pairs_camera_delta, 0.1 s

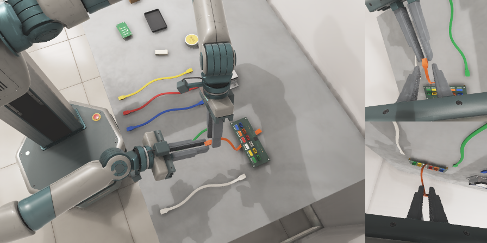R 59 72 834, 89 -14 44, -35 -81 46, 13. L 90 49 824, 4 74 67, -26 -64 72, 30. Camera 1717, -1 -39 -92

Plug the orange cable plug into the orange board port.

R: position x=+0 y=+1 z=+0 rotation rx=+0.1 ry=+0.1 rz=+0.0 grip=-13 | L: position x=+1 y=+1 z=+2 rotation rx=-15.9 ry=-1.3 rz=+9.9
